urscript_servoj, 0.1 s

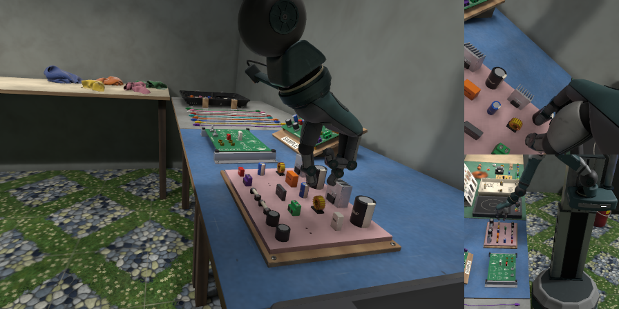R joints 91 46 115 -19 2, 71 -541 887, 2 -2 -100, -4 -100 2, 8, tips 15 30 124, 15 64 126, 6 43 74. Torso joints 725. Base. Camera -260 -305 1044, 91 -24 -33, -23 -97 8
servoj([1.5813, 0.8089, 1.9994, -0.3319, 0.0357])
rq_move(233)
set_thumb([0.015, 0.030, 0.124])
set_index([0.015, 0.064, 0.126])
set_middle([0.006, 0.043, 0.074])
set_torso([0.725])
set_base([0.000, 0.000, 0.0000])

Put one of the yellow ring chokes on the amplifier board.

servoj([1.5713, 0.8156, 1.9851, -0.3241, 0.0399])
rq_move(232)
